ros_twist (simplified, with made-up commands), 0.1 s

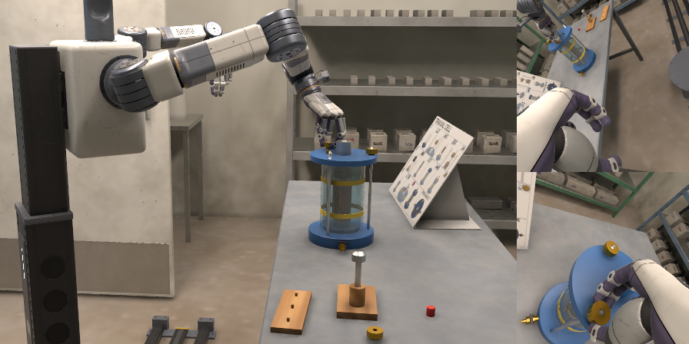R 615 -180 252, 0 1 -100, 32 -95 0, 23, tips 13 27 124, 24 64 125, 6 64 125, -10 43 56, -22 42 51. L 564 457 332, 0 0 -100, 11 99 0, 39, tips 15 -20 125, 23 -73 125, 7 -74 125, -10 -40 66, -21 -39 59. Base. Camera -369 -1624 577, 46 86 -23, 88 -47 0

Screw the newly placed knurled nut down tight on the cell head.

right_twist: {linear: {x: 0.001, y: 0.000, z: 0.004}, angular: {x: 0.01, y: 0.01, z: -2.00}}
right_gripper: {position: 0.008}
right_thumb: {thumb_x: 0.000, thumb_y: 0.000, thumb_z: 0.000}
right_index: {index_x: 0.000, index_y: 0.000, index_z: 0.000}
right_middle: {middle_x: -0.001, middle_y: 0.013, middle_z: 0.006}
right_ring: {ring_x: 0.000, ring_y: 0.000, ring_z: 0.000}
right_little: {little_x: 0.000, little_y: 0.000, little_z: 0.000}
left_twist: {linear: {x: 0.000, y: 0.000, z: 0.000}, angular: {x: 0.00, y: 0.00, z: 0.00}}
left_gripper: {position: 0.039}
left_thumb: {thumb_x: 0.000, thumb_y: 0.000, thumb_z: 0.000}
left_index: {index_x: 0.000, index_y: 0.000, index_z: 0.000}
left_middle: {middle_x: 0.000, middle_y: 0.000, middle_z: 0.000}
left_ring: {ring_x: 0.000, ring_y: 0.000, ring_z: 0.000}
left_little: {little_x: 0.000, little_y: 0.000, little_z: 0.000}
cmd_vel: {linear: {x: 0.000, y: 0.000}, angular: {z: 0.00}}
